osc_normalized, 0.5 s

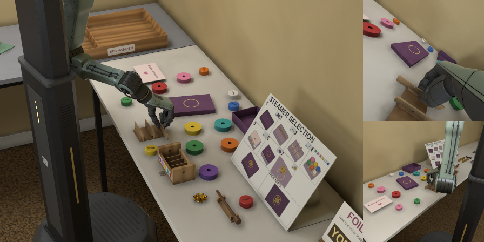R 250 -197 35, 0 0 -100, 97 -24 0, 0, tips 20 47 148, 30 64 150, 8 64 149, -13 48 75. Base. Camera -875 -1869 1390, 49 67 -55, 80 -59 0

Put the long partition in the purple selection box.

[0.001, -0.001, 0.037, 0.000, 0.000, 0.000, 1.00, 0.000, 0.000, 0.000, 0.000, 0.000, 0.000, 0.000, 0.000, 0.000, 0.000, 0.008, -0.024, 0.000, 0.000, 0.000]
